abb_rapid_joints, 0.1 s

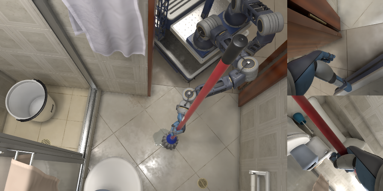R joints 7 70 -85 106 -14 -51 -11, 536 -722 619, -12 -99 -3, 99 -12 -4, 0, tips 29 55 86, 17 34 54, 5 33 53, -8 32 49. L joints -35 46 -10 145 44 -5 -11, 409 49 259, -60 12 -79, -79 -19 58, 81, tips 13 10 103, 18 -89 104, 3 -89 105, -11 -90 102. Torso joints 25. Camera 608 -916 1913, -23 16 -96, 61 79 -1
T_ROB_R: MoveAbsJ [7.2,69.7,-85.0,105.9,-13.7,-50.7,-11.5], vmax, fine, tool0;
T_ROB_R: g_MoveTo 0.0;
T_ROB_R: Set_thumb [29.0,54.6,85.6];
T_ROB_R: Set_index [17.2,34.1,53.7];
T_ROB_R: Set_middle [4.6,33.3,53.5];
T_ROB_R: Set_ring [-8.4,31.5,48.8];
T_ROB_L: MoveAbsJ [-35.3,45.6,-9.7,144.6,44.0,-5.3,-10.8], vmax, fine, tool0;
T_ROB_L: g_MoveTo 80.6;
T_ROB_L: Set_thumb [12.6,10.3,103.3];
T_ROB_L: Set_index [17.8,-89.0,104.3];
T_ROB_L: Set_middle [3.4,-89.5,105.3];
T_ROB_L: Set_ring [-10.6,-90.1,102.1];
Set_torso [25.0];

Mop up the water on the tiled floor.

T_ROB_R: MoveAbsJ [7.2,69.3,-84.9,105.8,-14.3,-50.5,-11.1], vmax, fine, tool0;
T_ROB_R: Set_thumb [28.8,54.9,85.3];
T_ROB_R: Set_index [17.9,41.1,48.6];
T_ROB_R: Set_middle [4.4,42.2,50.6];
T_ROB_R: Set_ring [-9.4,34.7,44.9];
